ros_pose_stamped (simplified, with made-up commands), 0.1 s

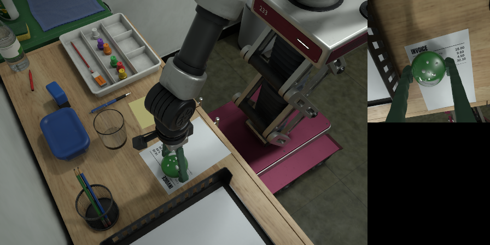R 607 167 43, -2 0 -100, -1 -100 0, 67. Camera 785 486 799, -29 -46 -84, -84 54 0
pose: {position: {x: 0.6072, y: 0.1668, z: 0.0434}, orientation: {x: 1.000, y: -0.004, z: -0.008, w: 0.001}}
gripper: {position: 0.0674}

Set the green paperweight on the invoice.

pose: {position: {x: 0.6074, y: 0.1662, z: 0.0300}, orientation: {x: 1.000, y: -0.003, z: -0.007, w: 0.000}}
gripper: {position: 0.0578}
